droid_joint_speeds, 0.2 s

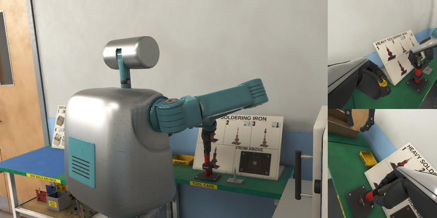R joints 107 28 -115 111 -122 45 -120, 477 -34 137, -1 -1 -100, 77 64 -1, 19, tips 16 28 124, 21 64 125, 4 61 125. L joints 32 62 -28 142 48 -66 72, 416 167 199, 7 -50 -86, -100 0 -8, 21, tips 15 -29 124, 21 -65 126, 4 -65 125. Torso joints 317. Base. Camera -626 -941 586, 67 72 -17, 72 -69 -7

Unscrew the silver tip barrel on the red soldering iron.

[0.18, 0.02, -0.27, -0.32, 1.29, -0.86, -2.10, 0.95, -0.005, -0.012, 0.005, 0.002, 0.006, 0.005, -0.003, 0.008, 0.008, 0.00, -0.01, 0.00, 0.00, 0.00, -0.01, 0.00, 0.78, 0.000, 0.000, 0.000, 0.000, 0.000, 0.000, 0.000, 0.000, 0.000, 0.000, 0.000, 0.000, 0.00]
